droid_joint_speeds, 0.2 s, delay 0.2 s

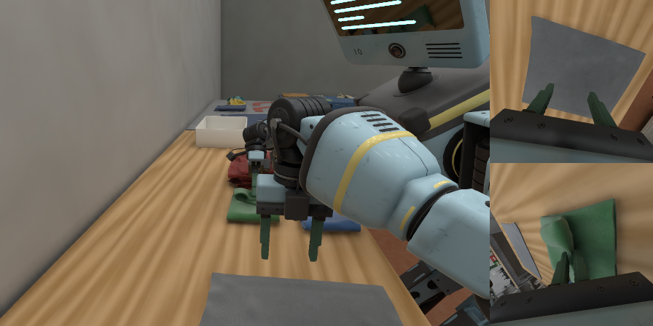R joints 88 55 -61 110 -79 67 -135, 481 -165 47, 0 64 -76, 0 -76 -64, 10. L joints 113 65 -66 121 96 -105 -34, 430 310 152, 1 -1 -100, -100 0 -1, 65. Torso joints 351. Base. Camera 493 765 441, 2 -95 -30, -100 -3 2

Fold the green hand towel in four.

[0.03, -0.02, 0.00, 0.01, -0.01, 0.01, 0.04, 0.68, 0.00, 0.00, 0.00, 0.00, 0.00, 0.00, 0.00, 0.41, 0.000, 0.000, 0.000, 0.00]
